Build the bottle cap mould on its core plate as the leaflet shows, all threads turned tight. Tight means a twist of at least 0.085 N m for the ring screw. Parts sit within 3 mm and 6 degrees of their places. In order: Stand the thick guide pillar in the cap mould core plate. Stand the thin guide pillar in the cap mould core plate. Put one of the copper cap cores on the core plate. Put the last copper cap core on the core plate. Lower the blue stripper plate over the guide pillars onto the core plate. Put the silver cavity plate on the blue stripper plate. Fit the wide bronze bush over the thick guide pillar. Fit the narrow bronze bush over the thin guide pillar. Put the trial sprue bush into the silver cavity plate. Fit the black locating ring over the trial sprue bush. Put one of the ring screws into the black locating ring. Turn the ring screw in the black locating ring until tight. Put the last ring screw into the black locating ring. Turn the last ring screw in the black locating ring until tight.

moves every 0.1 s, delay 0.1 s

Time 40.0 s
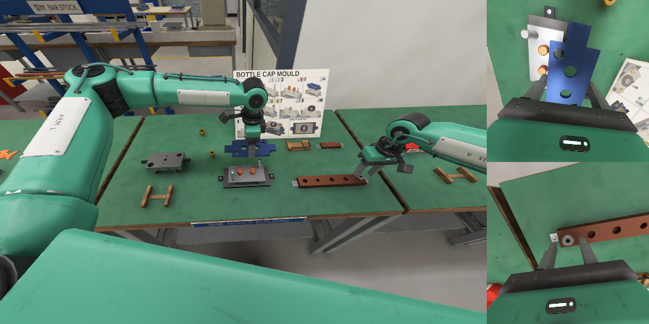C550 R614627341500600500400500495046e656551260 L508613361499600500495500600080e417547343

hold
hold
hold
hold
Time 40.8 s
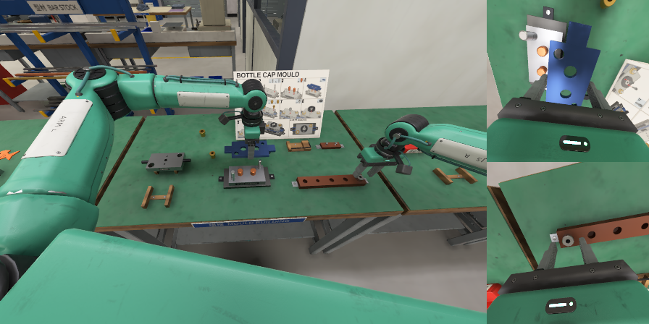C550 R614627341500600500400500495046e657551260 L508613362499600500495500600080e417548343

hold
R499498498
L498497499
R499498499
hold
L499496498
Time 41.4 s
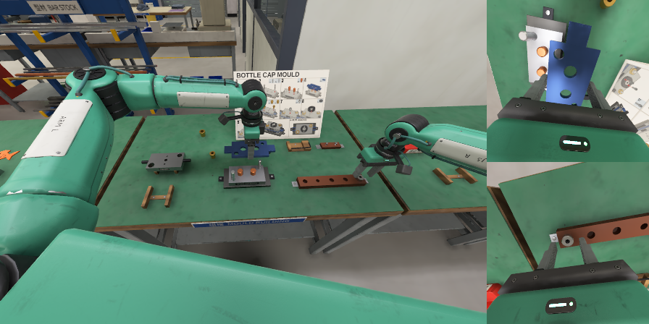C550 R614627341500600500400500495046e657551260 L507614362499600500495500600080e417548343

hold
hold
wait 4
L497497489
L496498478500499500500e497499499
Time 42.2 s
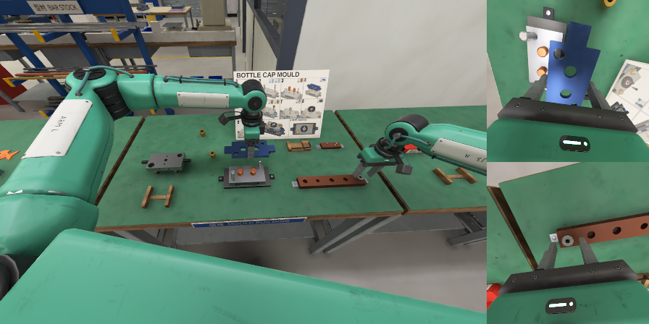C550 R614627341500600500400500495046e657551260 L507614361499600500495500600080e417548343

L494498470e495497498
L494498468e494497498
L495499472e497500499
L496500479e497500499
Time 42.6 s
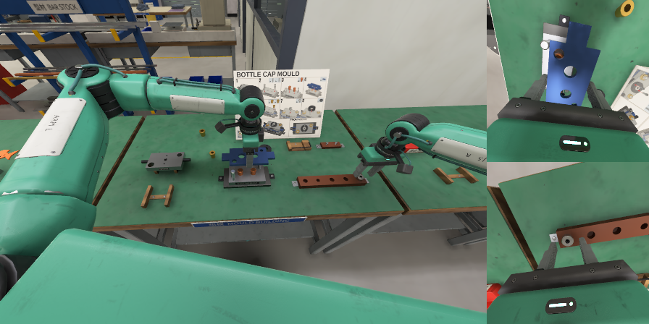C550 R614626341500600500400500495046e657551260 L506614351499600500494500600080e414547342

L497503488e500503500
L498504495e500503500
L499504499e502504501
L499504499e502505501
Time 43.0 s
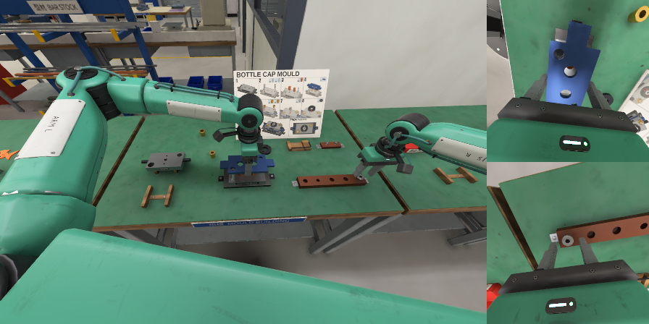C550 R614626341500600500400500495046e657551260 L505616345499600500494500600080e413547342

L499500499e500502500
Le501501500
hold
hold
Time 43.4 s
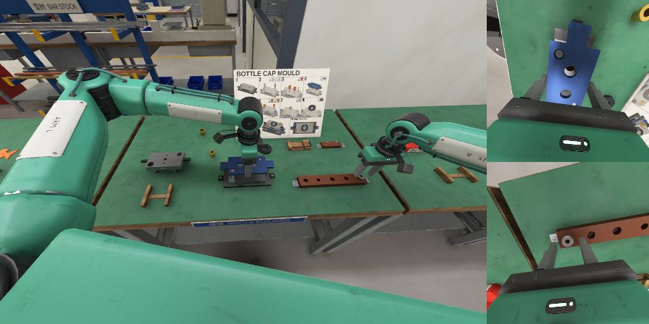C550 R614626341500600500400500495046e657551260 L505618345499600500494500600080e413548342

L499505499
L499511499
L499512499
L499509499
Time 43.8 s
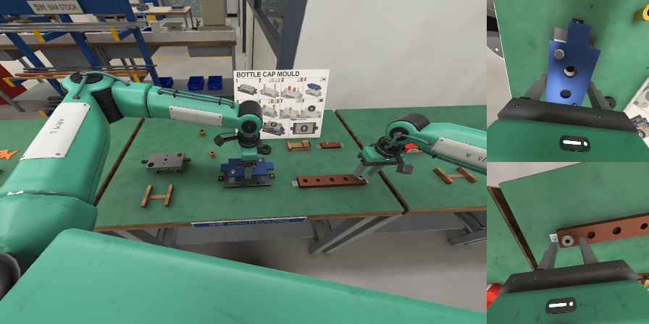C550 R614626341500600500400500495046e657551260 L505621345499600500494500600080e413551342

L499509498
L499510499
L499508499e503505501
Re499502502 L499506499e502504502
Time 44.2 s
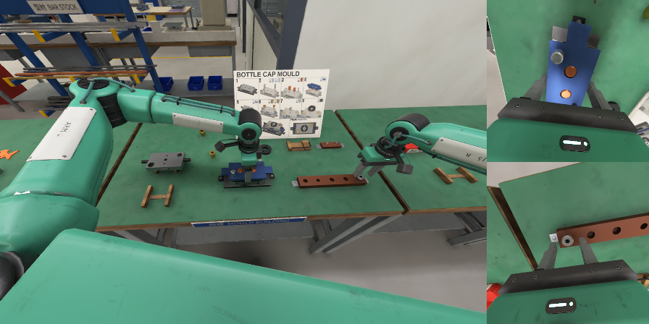C550 R614626341500600500400500495046e657551260 L505627345499600500494500600080e414554342

L499502499e501501500
Re499505502 Le501502501
hold
hold
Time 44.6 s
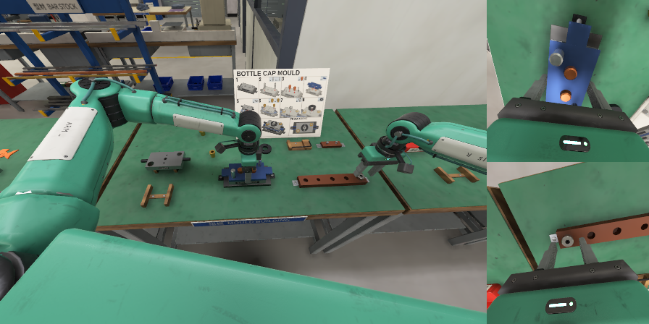C550 R614626341500600500400500495046e657551260 L505629345499600500494500600080e414554342

L499501499500500500520
hold
hold
hold
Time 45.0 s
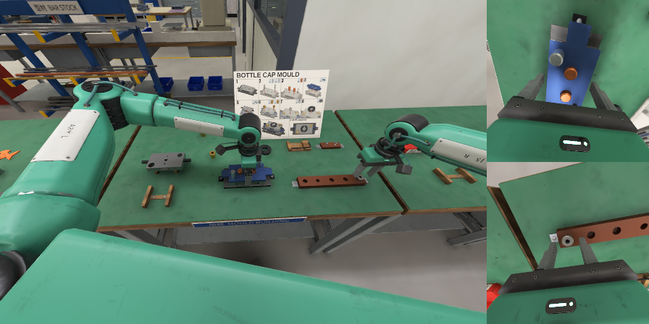C550 R614627341500600500400500495046e657552260 L505630345499600500494500600100e414556343

hold
hold
L499489499
L498477499
L494463500e494479497
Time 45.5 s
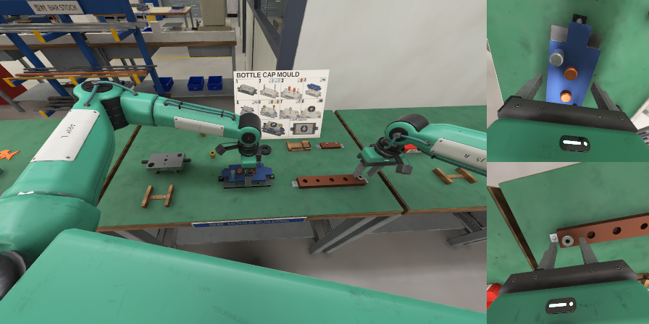C550 R614627341500600500400500495046e657552260 L505629345499600500494500600100e414555342

L487458501e486475494
L471467504
L455482507500500500503
L446495509
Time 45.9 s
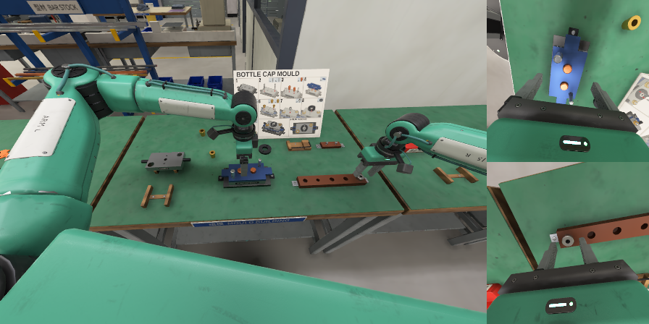C550 R614626341500600500400500495046e657551260 L499613346499600500494500600100e406546340

L445502509
L446506509e455505475
L447506509e458503473
L447506509500500500500e460505471
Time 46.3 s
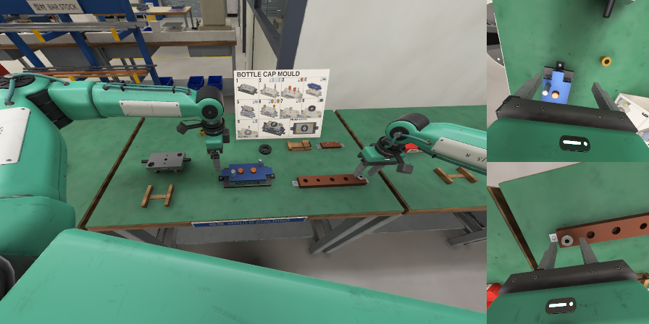C550 R614626341500600500400500495046e657552260 L476613350499600500494500600103e386548329

L446506508e462507469
L446506509e466507469
L447506509500500500503e468507468
L447507509e471507468
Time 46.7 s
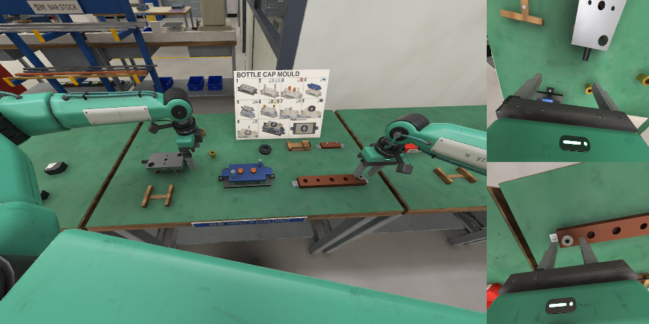C550 R614626341500600500400500495046e657552260 L453616354500600500494500600103e369550316

L448507509e476506470
Re499499502 L450509508e479505472
L455510508
L468510505
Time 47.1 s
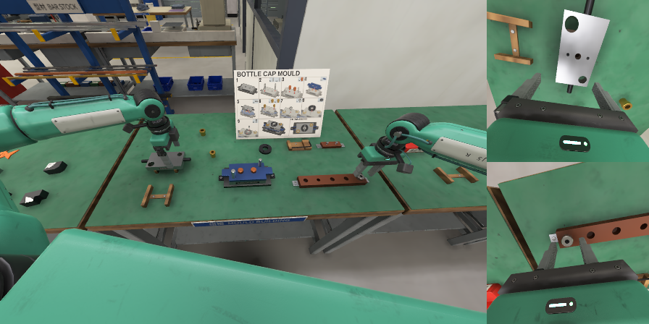C550 R614626341500600500400500495046e657551260 L430619359500600500494500600106e358552301

L481511502
L492506501
L499501500501500500500
L501499499
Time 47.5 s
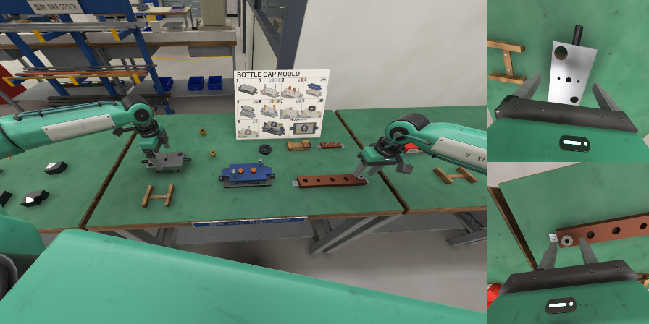C550 R614626341501600500400501495046e657551261 L421624360500600500494500600106e354554296

hold
hold
hold
L501499499
L502499499
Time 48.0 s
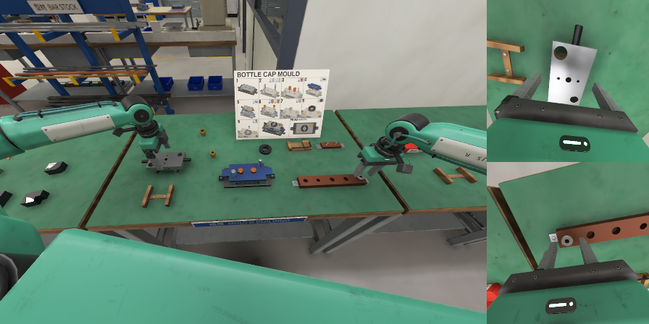C550 R614626341501600500400501495046e657551261 L421624360500600500494500600106e354554296

hold
hold
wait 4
L499507500
L499515501
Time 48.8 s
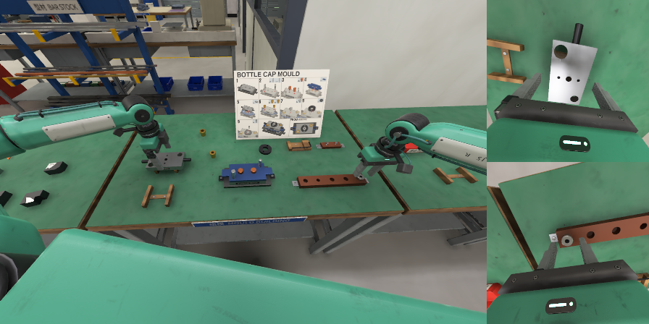C550 R614626341501600500400501495046e657551261 L421624360500600500494500600106e354555297

L499518500
L500515500
L500509499
hold
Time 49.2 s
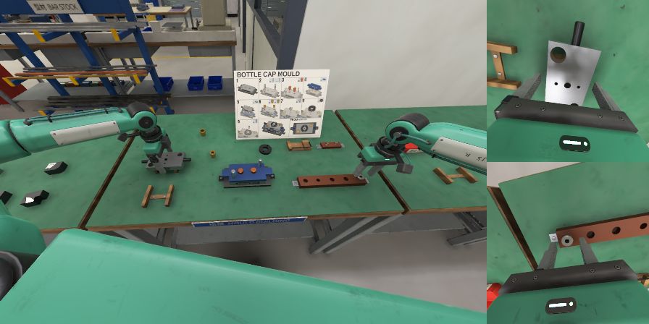C550 R614626341501600500400501495046e657551261 L421631361500600500494500600106e355556298

hold
L500498499500500501460
L500499499500500501460
L500499499500500500460
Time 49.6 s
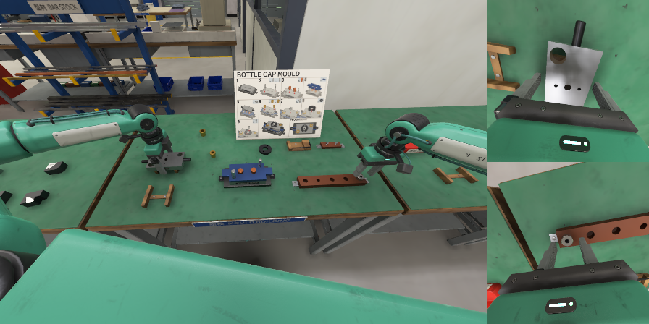C550 R614626341501600500400501495046e657551261 L421632361499600500494500600106e355556298

L500499499500500500460
L500499499500500500490
L500499499500500500490
L500499499500500500490
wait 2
L502489499
L507479499
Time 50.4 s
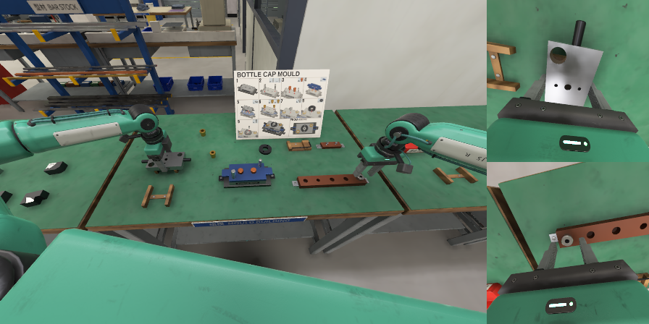C550 R614626341501600500400501495046e657551261 L421632361499600500494500600080e355556298

L526473500e510491516
L546469500e520488529
L557474499e529489538
L558479500e531494538
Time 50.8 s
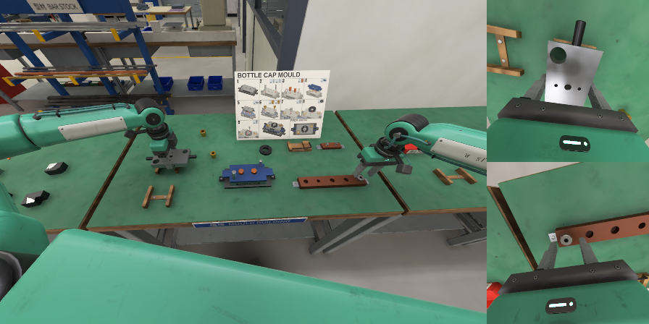C550 R614626341501600500400501495046e658551260 L431625360499600500494500600080e360554304

L557483500e535492538
L555484499e537491536
L555484499e540494535
L556482500e542493533
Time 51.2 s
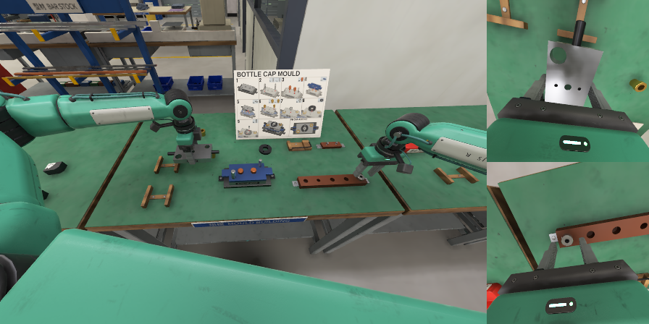C550 R614626341501600500400501495046e657551260 L455620361499600500494500600080e373550319

L556484499e545492531
L555484499e546493528
L555483499e550492526
L554485499501500500500e550494523
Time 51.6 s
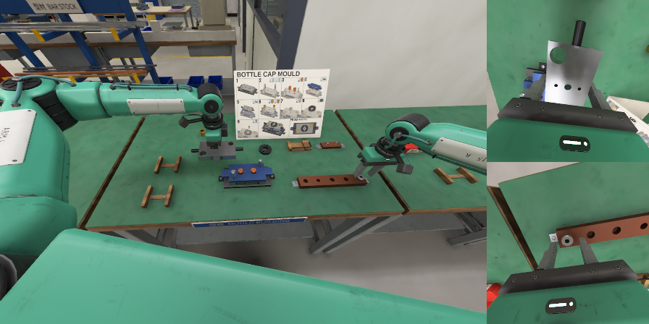C550 R614626341501600500400501495046e657551260 L479615361499600500494500600080e392549332

L553487499e551496520
L548490499e547498516
L535495499e533500510
L520499499e522503506
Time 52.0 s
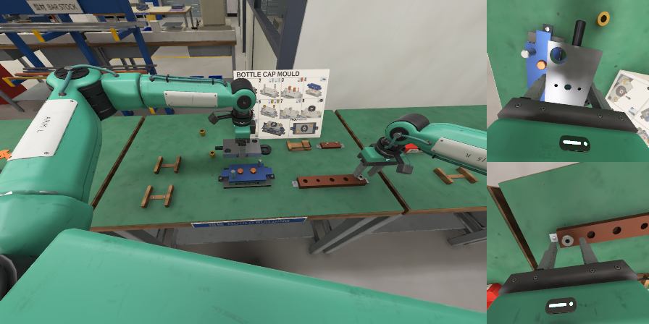C550 R614627341500600500400500495046e657551260 L502613361498600500494500600080e412547341

L507499499e511503503
Le504500501
hold
L498494499
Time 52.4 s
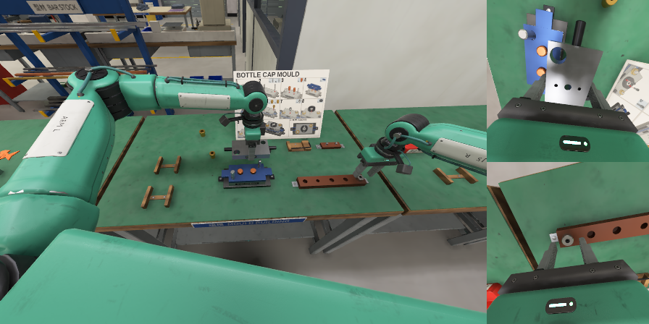C550 R614627341500600500400500495046e657551260 L508615361499600500494500600080e417548342

hold
hold
L498494499
L497493498
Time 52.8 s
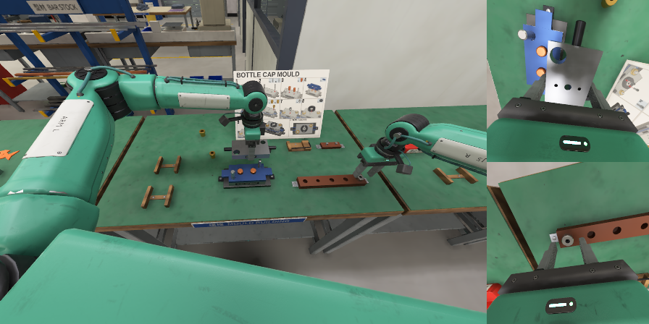C550 R614627341500600500400500495046e657551260 L508615361499600500494500600080e417548342

hold
hold
L499494499
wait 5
L497493489e498496499
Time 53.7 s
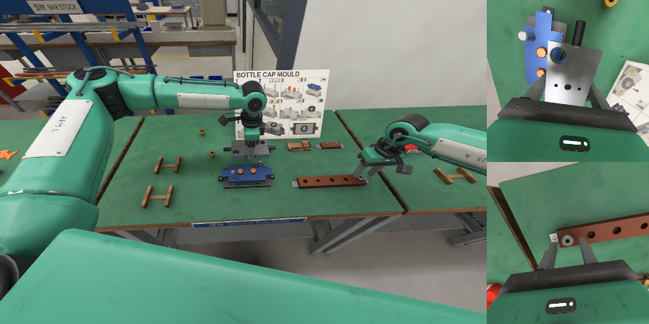C550 R614627341500600500400500495046e657551260 L507615361499600500494500600080e417548342

L496493479e494496498
L494493471e493498498
L494494468e492498498
L495495471e496498499
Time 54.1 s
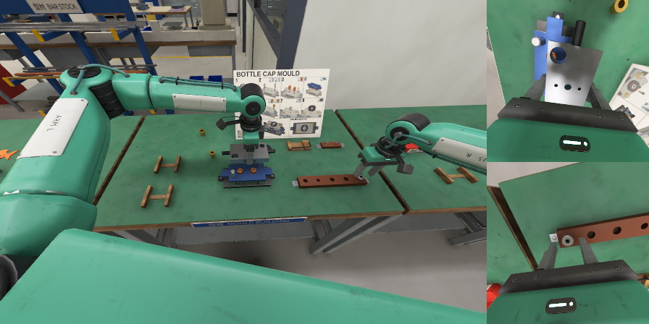C550 R614626341500600500400500495046e657551260 L506614354499600500494500600080e415547342

L496497477e496499499
L497501487500501499500e497501499
L498506494e500505500
L499509499e502507501
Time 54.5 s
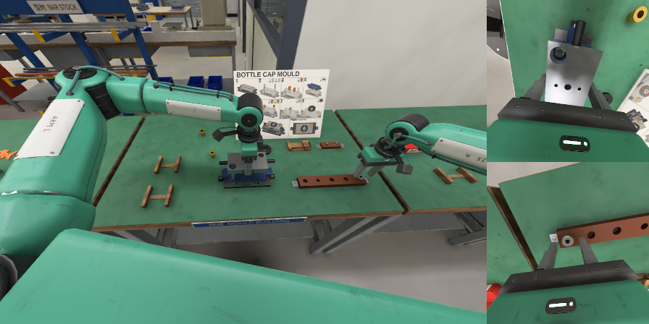C550 R614626341500600500400500495046e657551260 L505615345499600500495500600080e413547341

L499511499e502508501
L499509499e503507501
L499505499e503506501
Re498497504 L499503499e502503501
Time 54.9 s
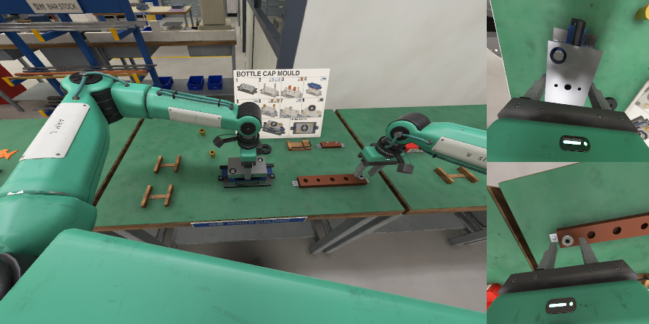C550 R614626341500600500400500495046e657551260 L505622345499600500495500600080e413551342

Re498501504 L499503498e502503501
Re499502502 L499501499e502503501
Re499501502 L499500499e502502501
Le501498500
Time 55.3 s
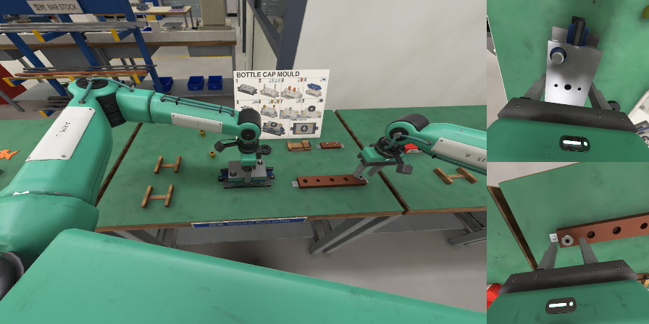C550 R614627341500600500400500495046e657551260 L505626345499600500495500600080e413554342

hold
hold
hold
L499503499500500500520
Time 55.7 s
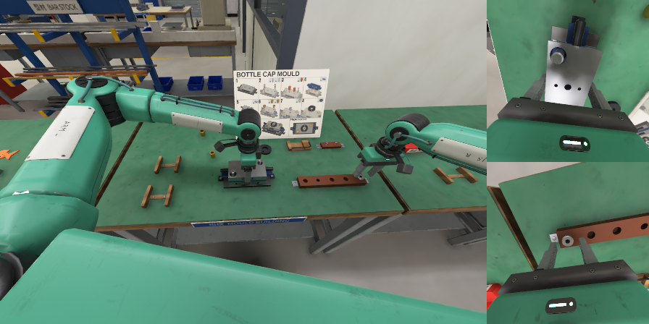C550 R614626341500600500400500495046e657551260 L505626345499600500495500600080e414553342

hold
hold
hold
hold
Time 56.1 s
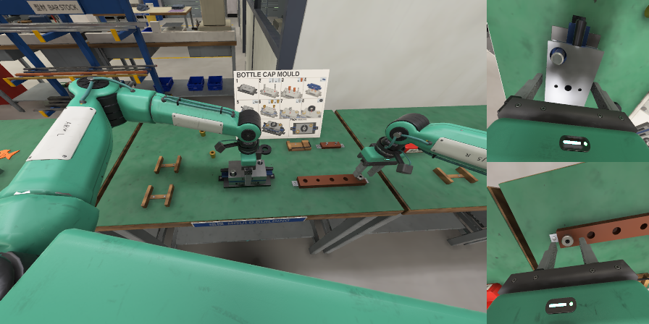C550 R614626341500600500400500495046e657551260 L505627345499600500495500600100e414553343

hold
L498489499
L498479500
L497469502
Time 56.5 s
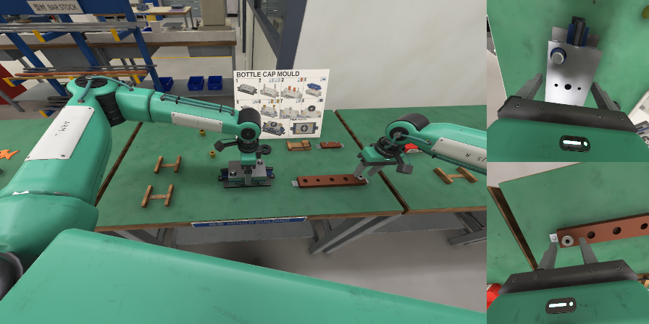C550 R614626341500600500400500495046e657551260 L505624345499600500495500600100e414553342

L493465506500499500493
L481474520
L470488534500500500491e475494491
L464499541e475501491
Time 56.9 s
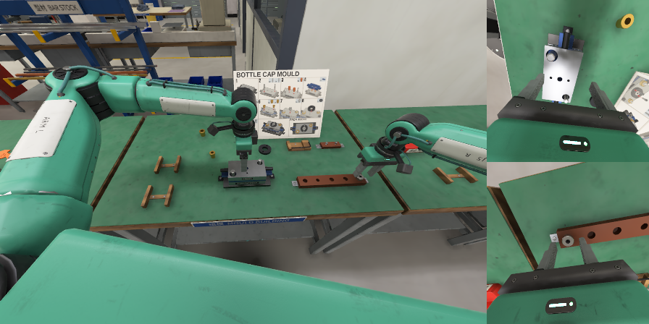C550 R614626341500600500400500495046e657551261 L499613351499600500494500600086e409547341

L464504542500500500494e478506492
L464507541e480505492
L464507540501500500493
L464506541
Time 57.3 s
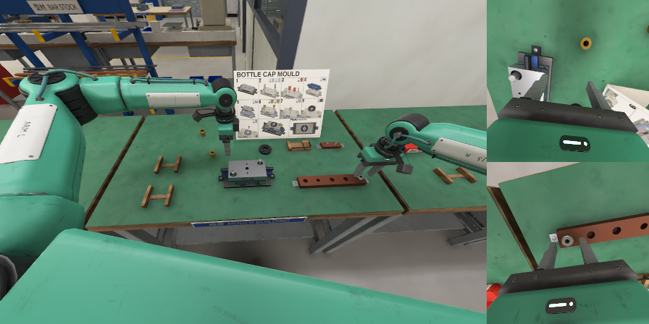C550 R614626341500600500400500495046e657551260 L484615369500600500494500600073e399548336

L465507541500500500494
L464507541
L465508541501500500492e497505499
L465507541
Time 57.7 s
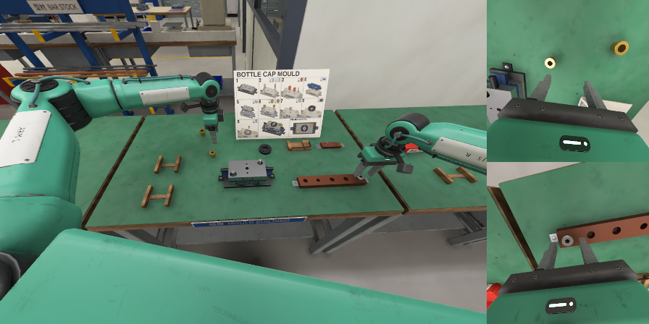C550 R614626341500600500400500495046e657551260 L467619390500600500494500600058e393552334

L465508540501500500493
L466510538
L470511535
L479511525
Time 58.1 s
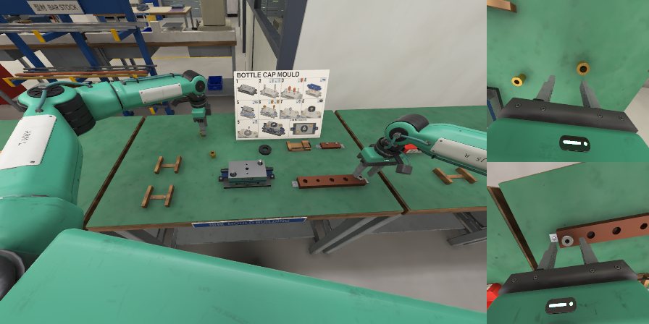C550 R614627341501600500400501495046e657551260 L454623405500600500494500600051e393555334

L488510514
L495506505
hold
hold
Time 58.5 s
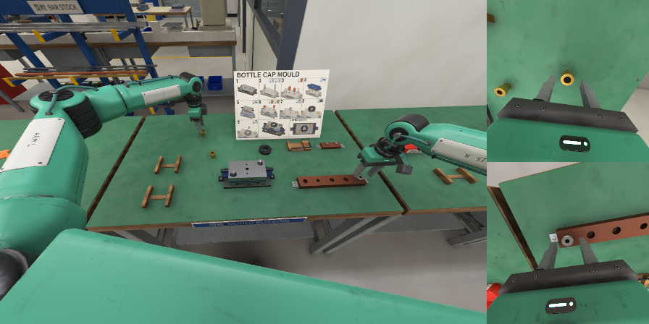C550 R614627341500600500400500495046e657551260 L449627410500600500494500600051e395558335

hold
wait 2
L501499499
hold
hold
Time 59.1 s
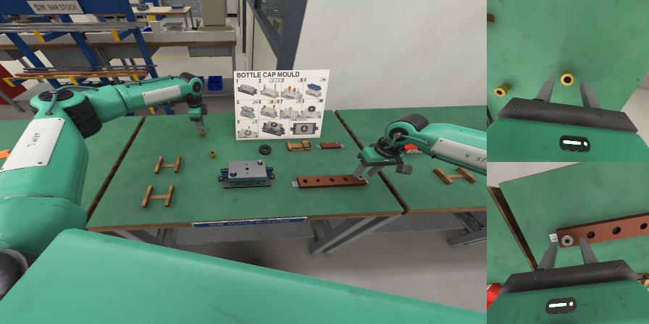C550 R614627341500600500400500495046e657551260 L449627410500600500494500600051e395558335

hold
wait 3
L500504499
L500509499e505502503
L500511499
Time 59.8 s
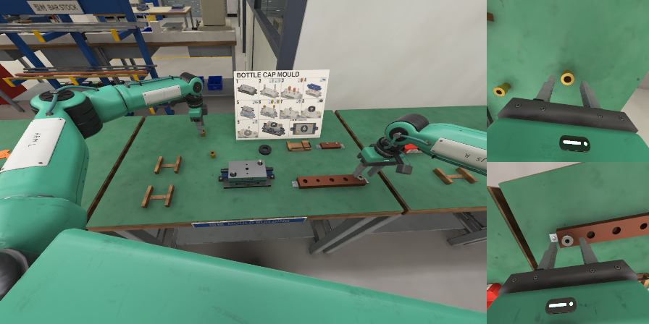C550 R614627341500600500400500495046e657551260 L450628410500600500494500600051e395558335

L500508499
L500504498
hold
L499499499
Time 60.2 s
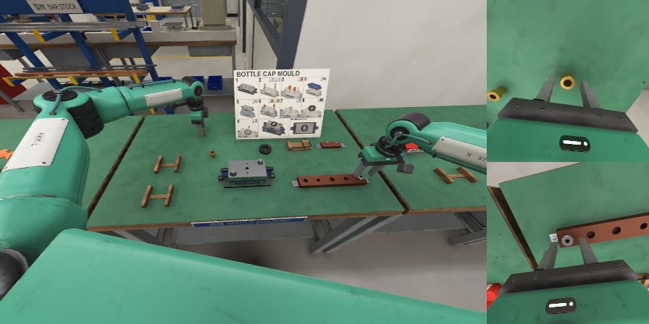C550 R614626341500600500400500495046e657551260 L450631410500600500494500600051e396558335

L499499499500499500460
L500499499500499500460
L500499499500500500460
L500499499500500500472
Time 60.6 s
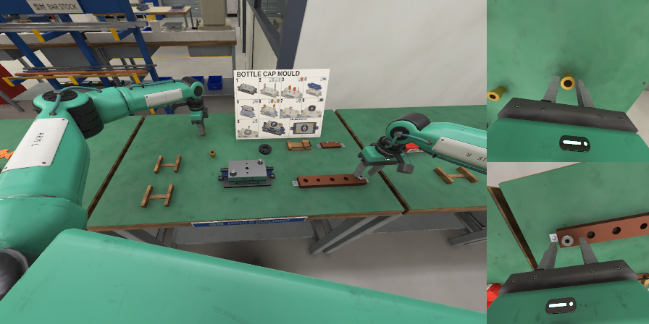C550 R614626341500600500400500495046e657551260 L450631410500600500493500600028e396558335

hold
hold
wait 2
L501489496
L504480491
